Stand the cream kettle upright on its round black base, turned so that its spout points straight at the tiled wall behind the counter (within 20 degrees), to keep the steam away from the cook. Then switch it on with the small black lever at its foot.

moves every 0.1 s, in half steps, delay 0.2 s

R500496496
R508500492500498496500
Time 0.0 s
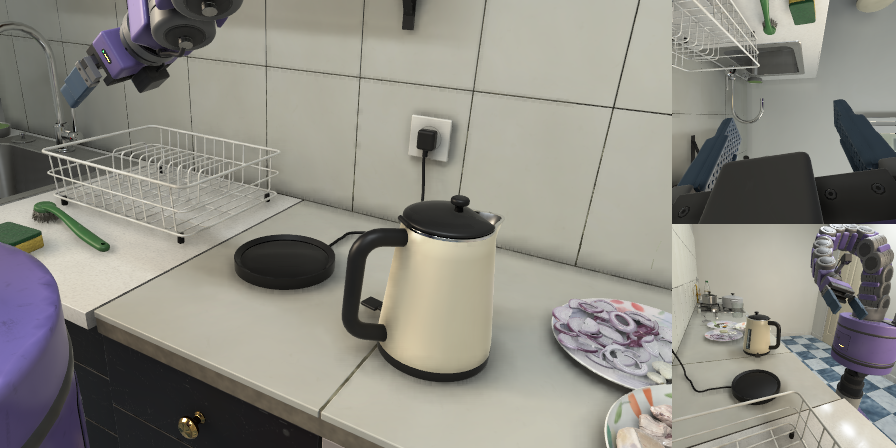C523 R418534440434552554445514418094e479466362

R522506486498496490500
R544512476496492482500
R566520466494486472500
R582526458492484464500
R592530452488482458500
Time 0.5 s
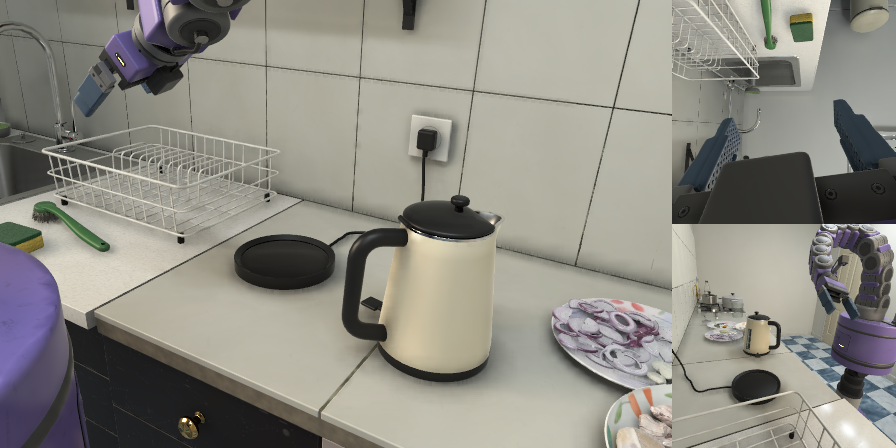C523 R425536437437560549450518415094e479462361

R598532448488480456500
R600530448488478456500
R604530448488478454500
R606530450488480454500
R604530450488480454500
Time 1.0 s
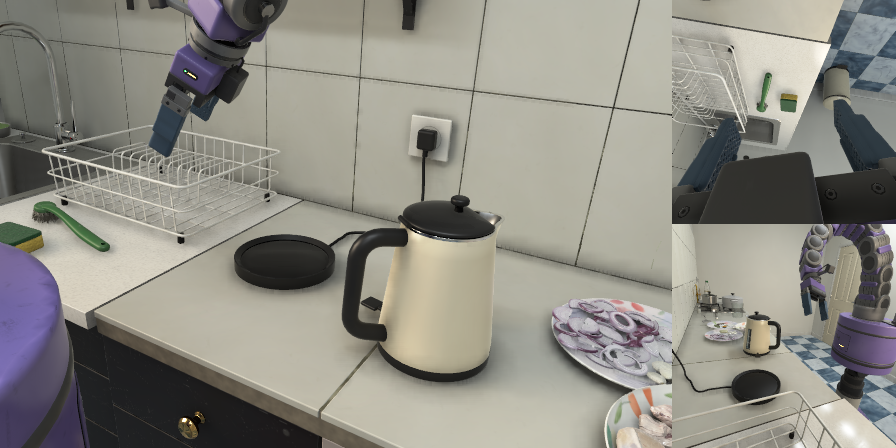C523 R451545424458585532476524406094e476448363

R604530448488480454500
R602528448488480456500
R602526450488480456500
R604526450490480454500
R606524450490480454500
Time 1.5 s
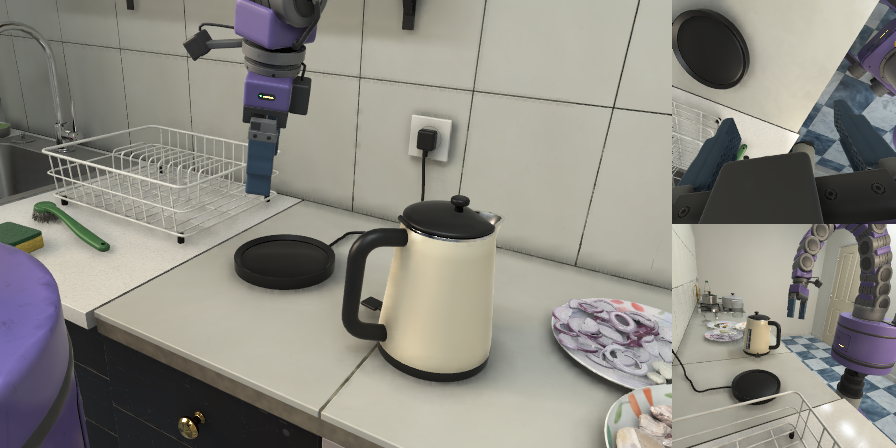C523 R479554411491598518503518402094e471443367

R598520454490480456500
R586518460490482460500
R566514468492488470500
R544510476494492480500
R524506484496494488500
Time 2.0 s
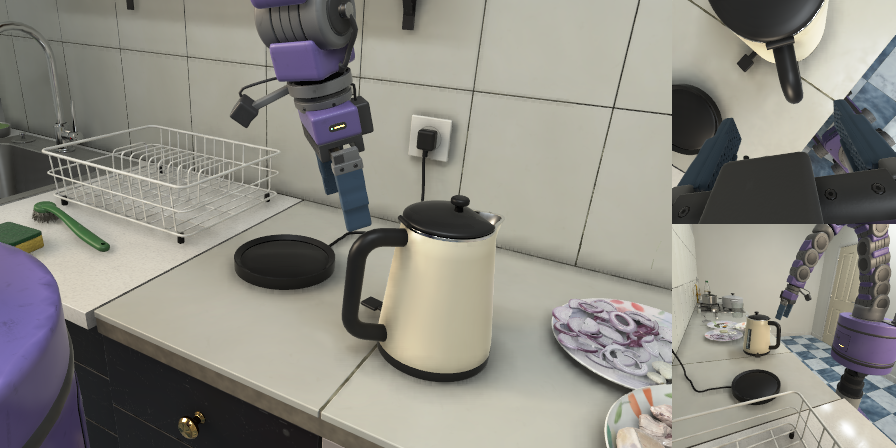C523 R505561399526596511525504403094e467446373

R510502492
R502498498500500496500
hold
R498498498500500500493
R502506498
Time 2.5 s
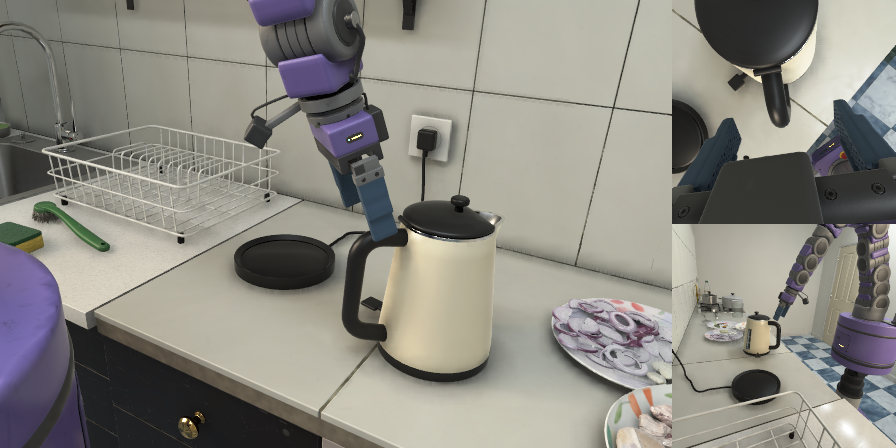C523 R510562397533594510528500404094e465449376

R506518502500500500478
R512534506
R516548510502500500474
R518558512
R518566514500500500483
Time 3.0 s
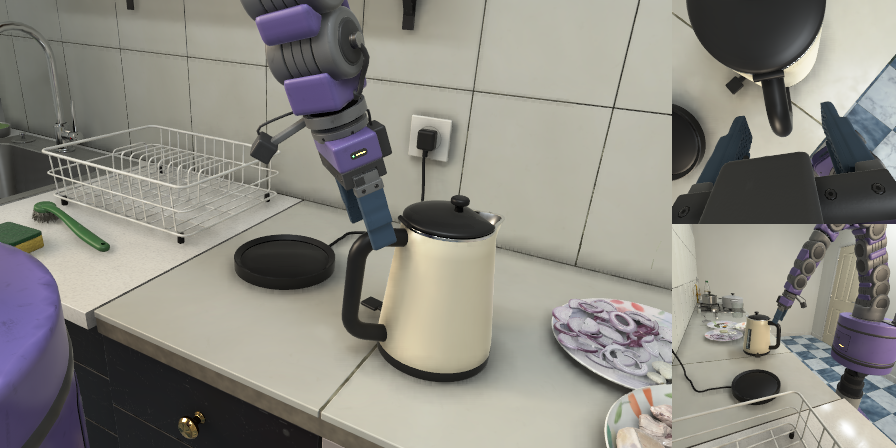C523 R512568398533594509528500404066e468453379

R520560512
R518548506
R516532504
R512522504
R506512502
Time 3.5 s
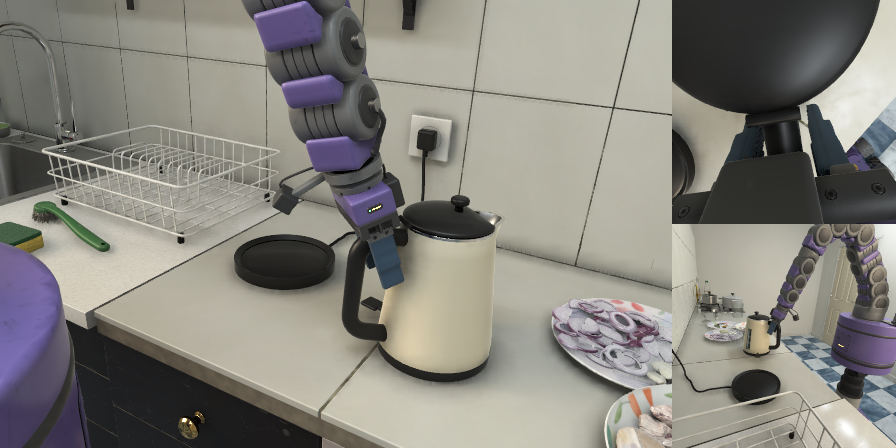C523 R517584402532594509528500404045e476467387

R502502500502500500497
hold
R504496500502498498460
R504498500500498498460
R502496500500500500467
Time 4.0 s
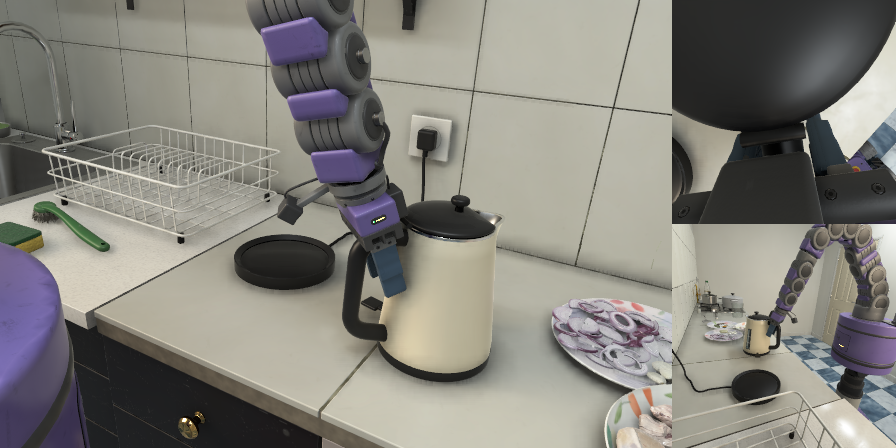C523 R518587402532594509528500404037e478471388

R502496500
hold
hold
R500484502
R498472502
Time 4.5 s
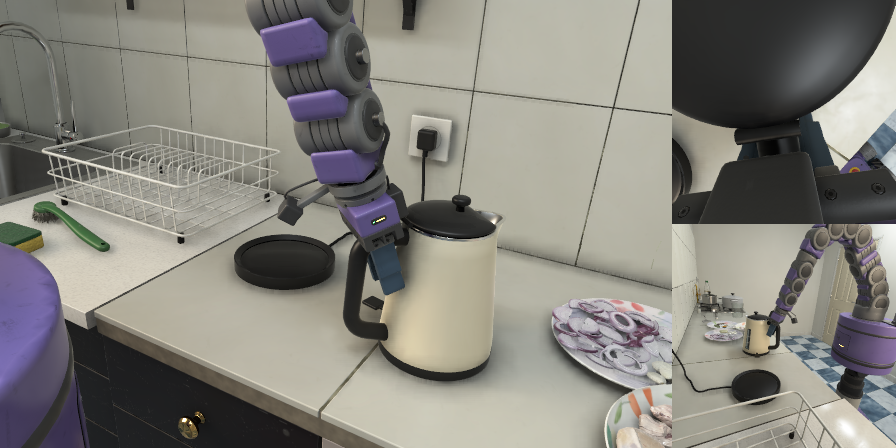C523 R518587402532594509528500404028e478471388

R496456504
R494446504
R494438506
R492450502
hold
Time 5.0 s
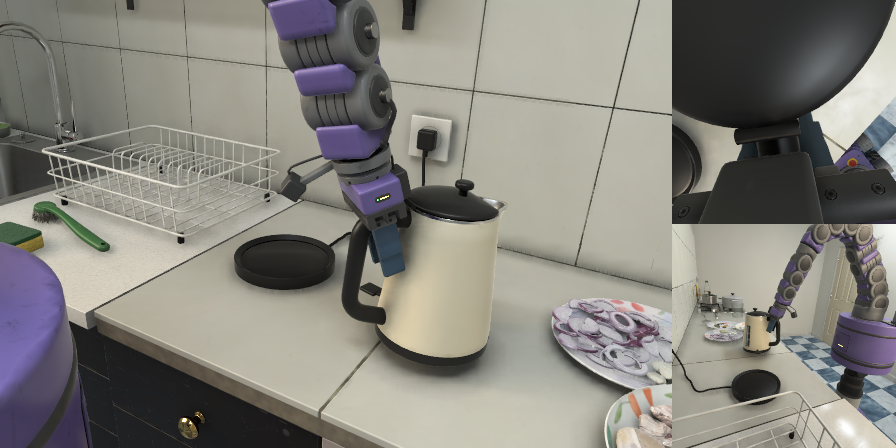C523 R518580403529595509528500404028e478465385

hold
hold
R498484496502500490500
R498484498504500488500
hold
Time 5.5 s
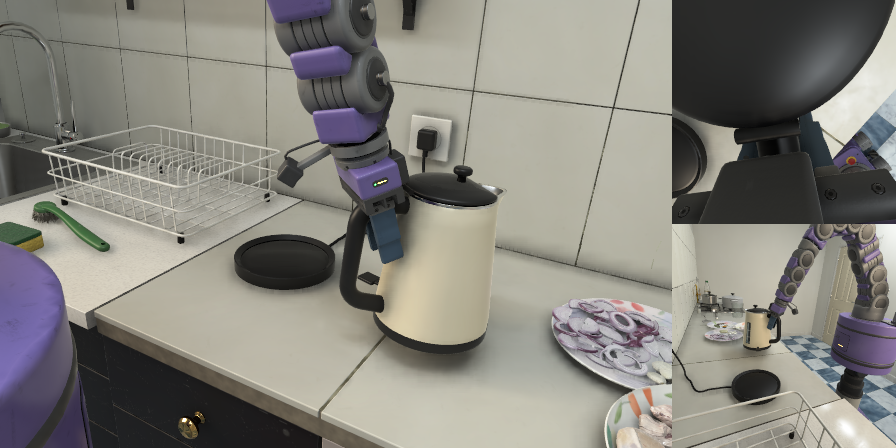C523 R517576404529595508528500404028e476461384

hold
R494484508502496490500
R482482516504492488500
R470480524504486492500
R464478534502482494500
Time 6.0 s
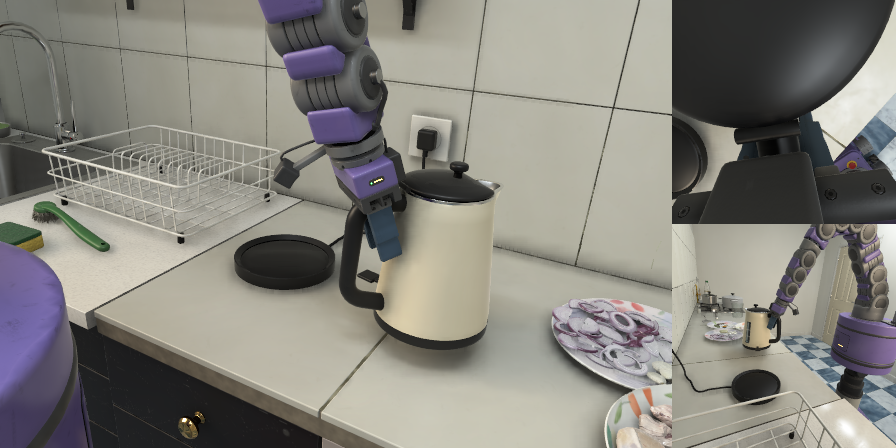C523 R516576405532594510530500405028e474461385

R456478546502480492500
R444476554504476490500
R436478558504472492500
R434480564504470492500
R432482568504470490500
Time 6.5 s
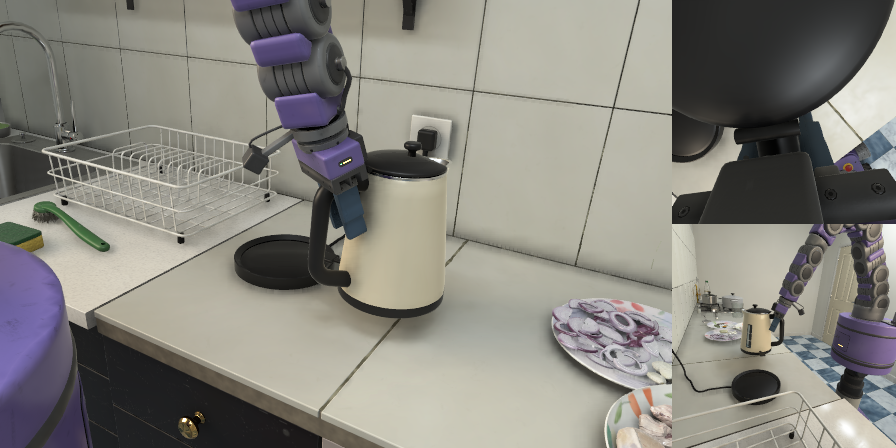C523 R504573416528594516549501413028e467459388

R432484566504470492500
R430486564504468494500
R434488562506470492500
R438490556506472492500
R442490550506474494500
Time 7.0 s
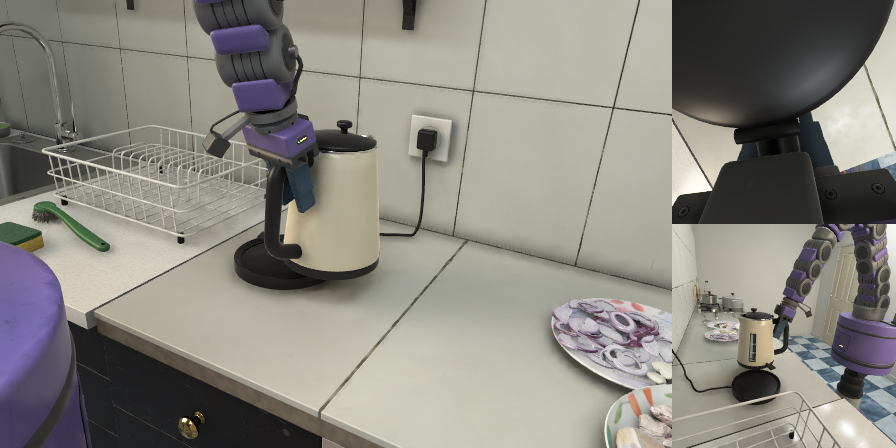C523 R485573435522595524573500432028e457458395

R452490542508480494500
R464486536508484492500
R474484524506488494500
R482486516508492496500
R490486508
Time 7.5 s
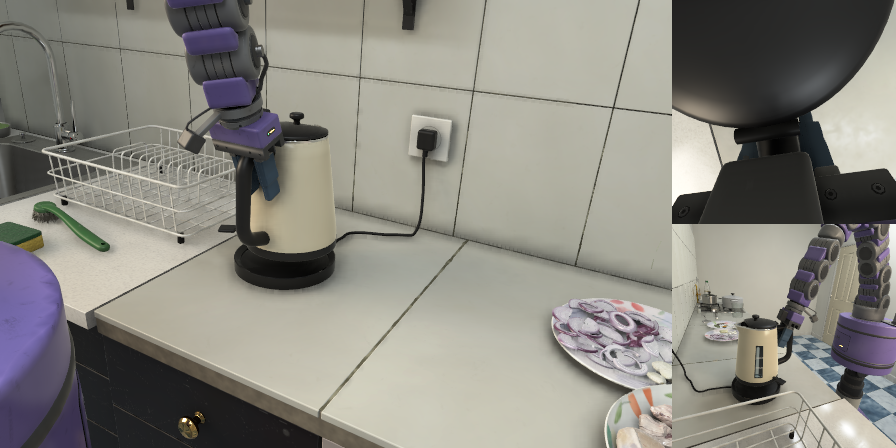C523 R472574448518595527586499448028e450461402

hold
hold
hold
R500486496510500498500
hold
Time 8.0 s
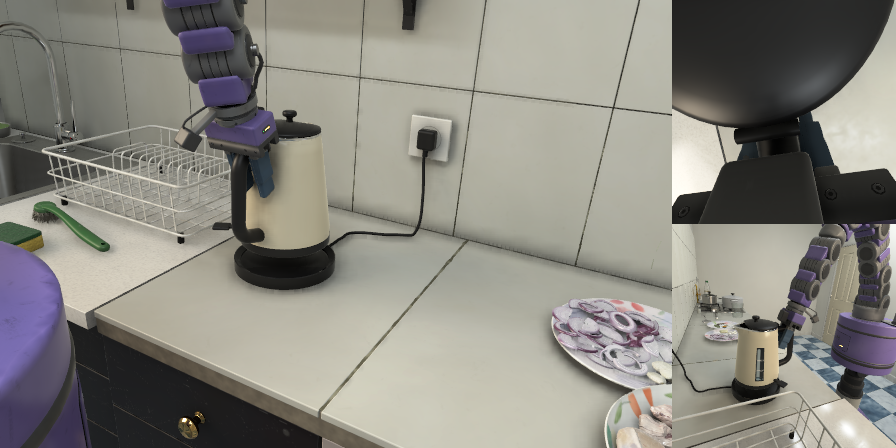C523 R470574450517594528587499450028e449461403

R502492496
R500502496
R498510496508500496500
R500516494508500496500
R500516496
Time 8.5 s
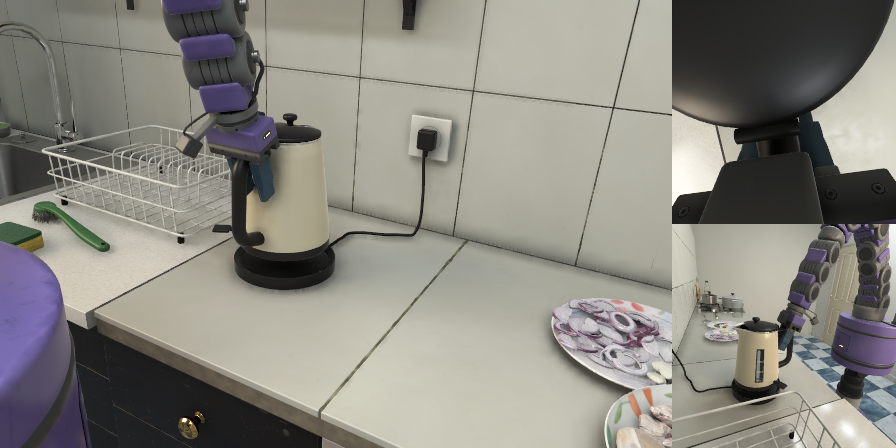C523 R470576449516594530587501450028e450462403

R498512496
R498506496
R500502496
R500506500502500500534
hold
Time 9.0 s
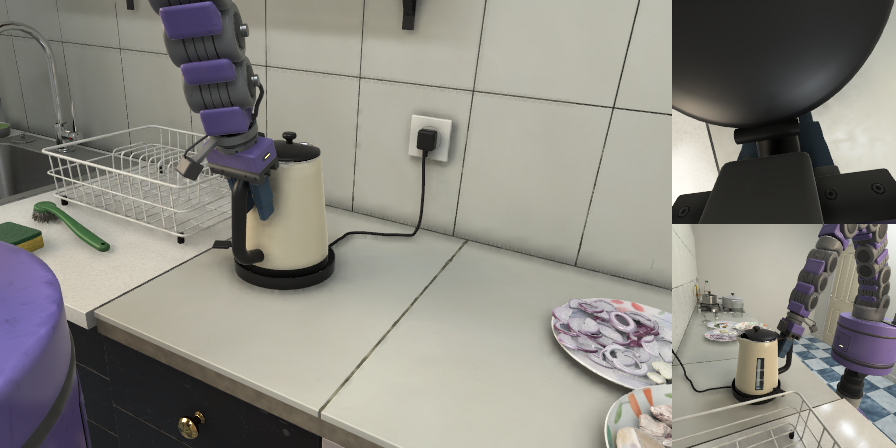C523 R470583449517594530587500450028e449468406

hold
hold
hold
hold
hold
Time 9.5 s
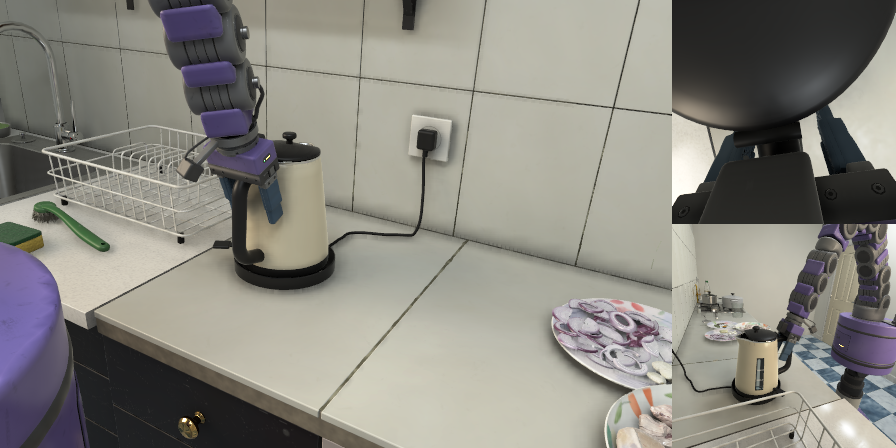C523 R470583449516594531587501450062e450469407

hold
R494492484
R488482472500502500497
R478464458
R468454444500502500496
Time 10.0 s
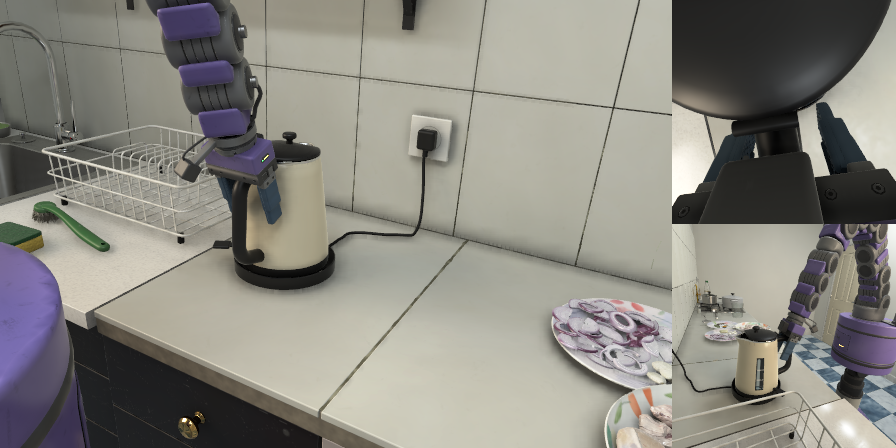C523 R469582448517594531587501450062e449468406

R462444436500504500500
R454442438500504500478
R442462472500508498500
R432488516500510498466
R434512554500510498500
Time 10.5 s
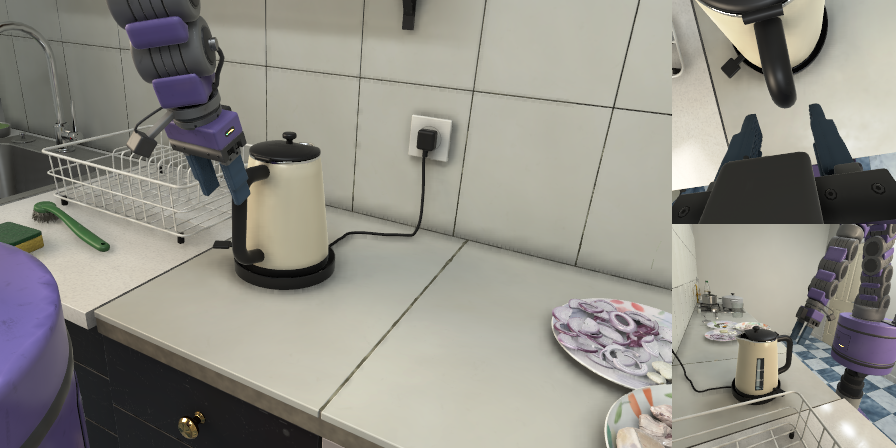C523 R459569434519593532585501447044e438455395

R448528572502510500475
R466544576502508500500
R486552568502506498487
R502558560504506500500
R516562550504504500500
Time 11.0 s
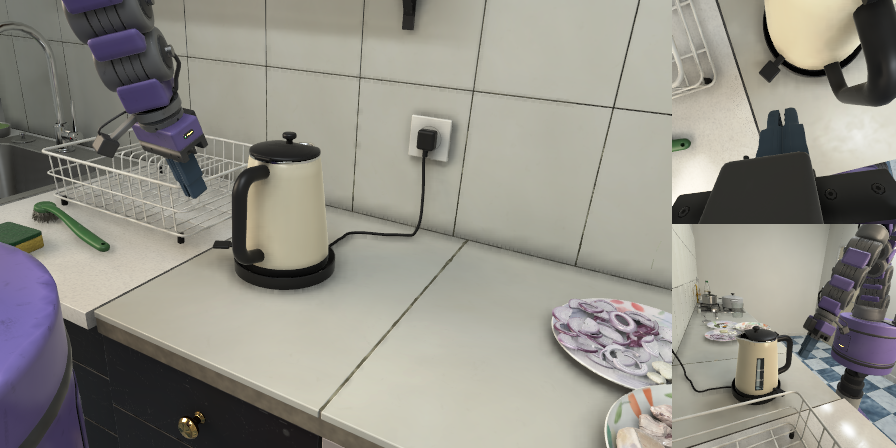C523 R446577451524592530580499439000e418463406

R524560544
R524554536502502500500
R520538528
R514526514502502500500
R508510506
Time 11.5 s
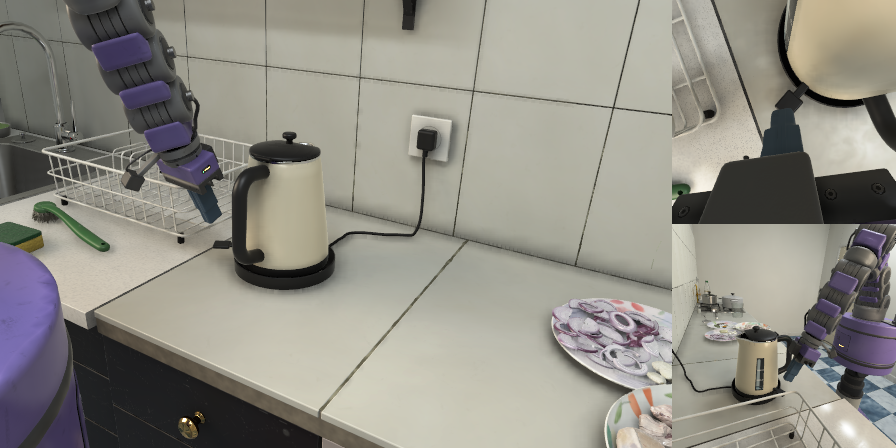C523 R450593464525592530577500437000e420481419

hold
hold
hold
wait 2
R502494498
R502492496
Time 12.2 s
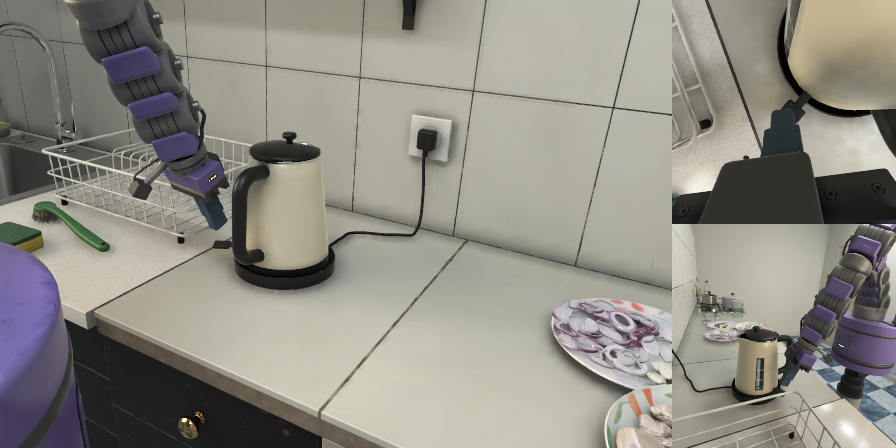C523 R451596466525592531577500436000e421485421

hold
hold
hold
R500512500
R500526500
R500532500
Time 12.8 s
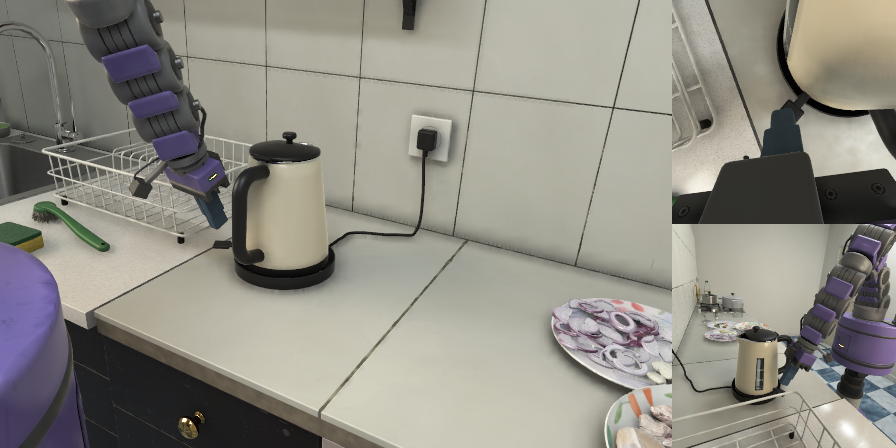C523 R451595466525592531577500436000e422484420

R500532498
R500528496
R502522496
R500512496
hold
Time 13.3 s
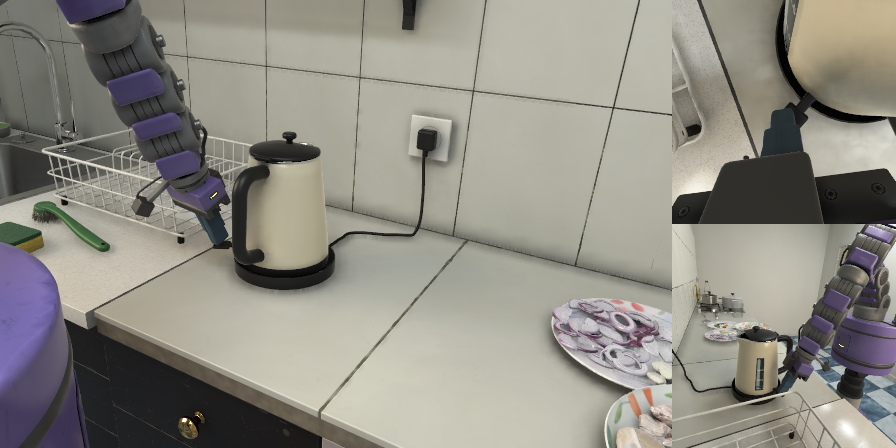C523 R451604467525592531577500436000e422492422

hold
R500496498
R500494498
R498484494
R496470490500500500510
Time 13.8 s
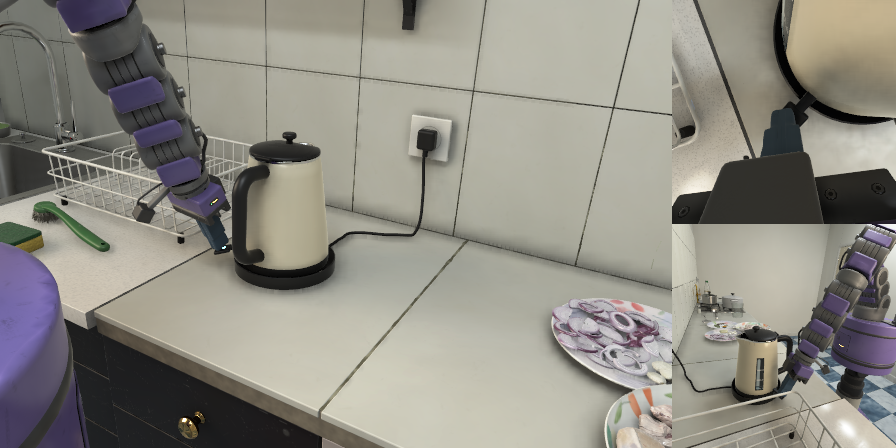C523 R451606466525592531577500436000e422494422

R494452484500500500506
R492440478500500500518
R484432468
R476426456498502500540
R470426444496502502534
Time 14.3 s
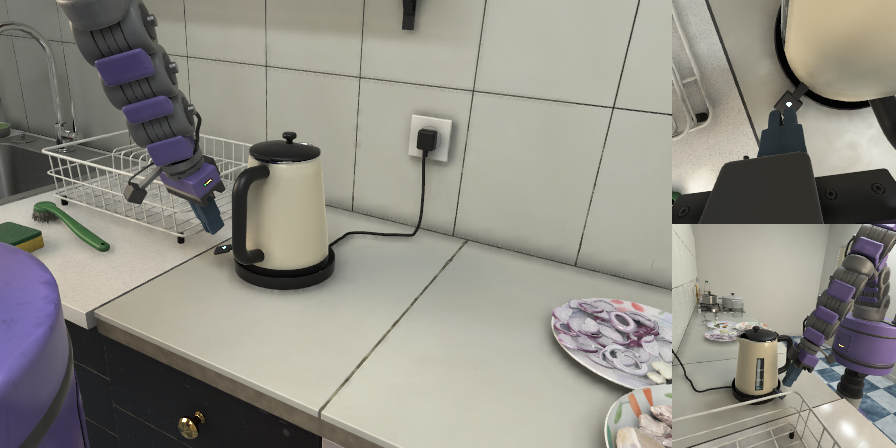C523 R449595463525592532577501436006e420485420

R470428442494500504540
R470432440494500504540
R470434444496500502540
R472442448496500502540
R478450460496502502538
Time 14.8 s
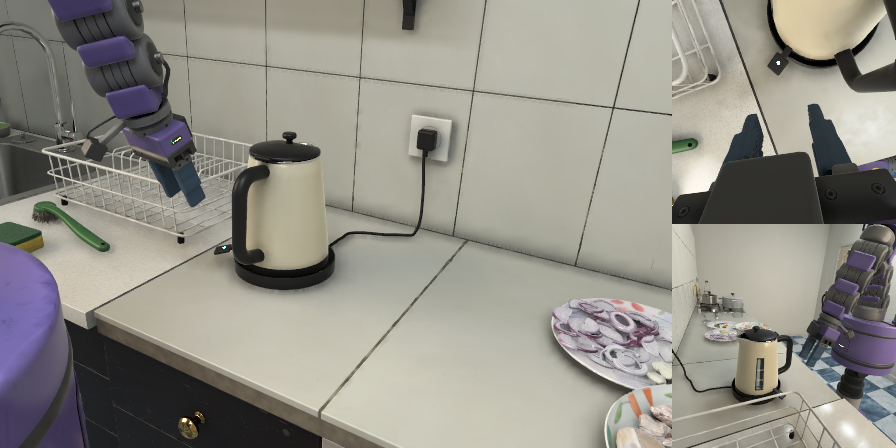C523 R441576448523593529577501436051e415465408

R486464472496502502500
R490476478
R496488486
R498494494
hold
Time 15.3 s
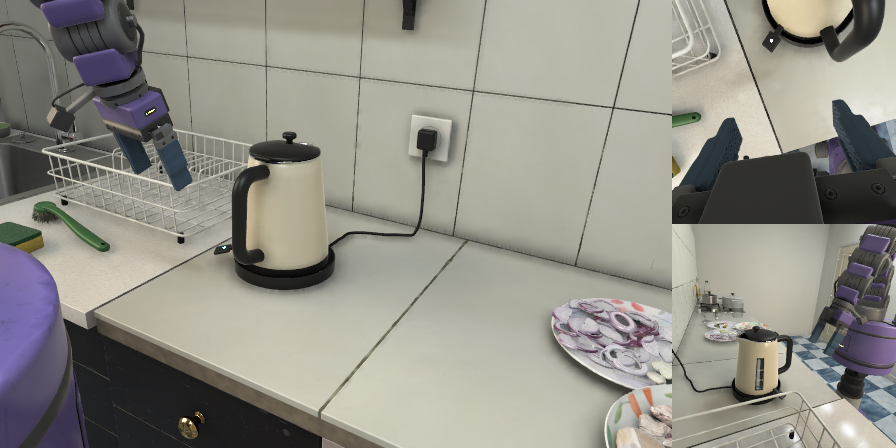C523 R436566440522594527577500436094e411454398

hold
hold
hold
hold
hold
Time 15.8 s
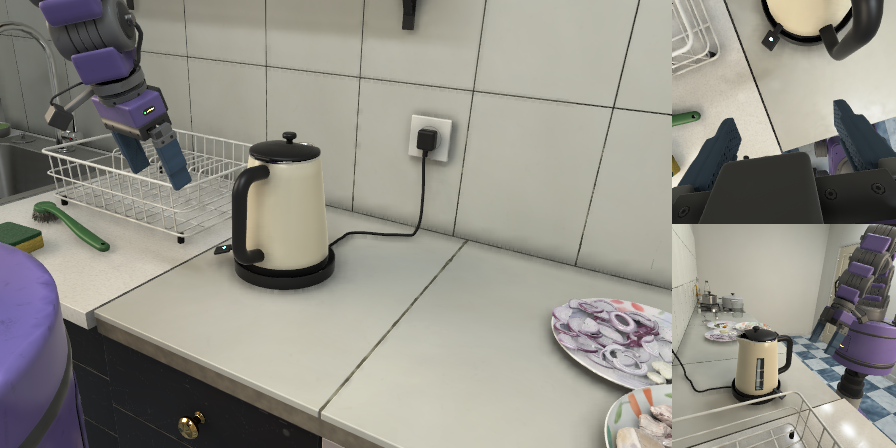C523 R436566440522594526577500436094e411453397

hold
hold
hold
hold
hold
